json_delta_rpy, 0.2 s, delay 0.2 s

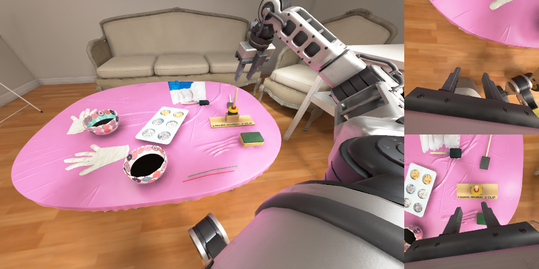R 455 -496 720, 33 -10 -94, -28 -96 0, 44. L 432 338 628, 17 -13 -98, -61 -80 0, 50. Base. Head -36 42. Camera 108 -48 910, 60 -43 -68, -58 -81 0

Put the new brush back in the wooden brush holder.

{"done": true}
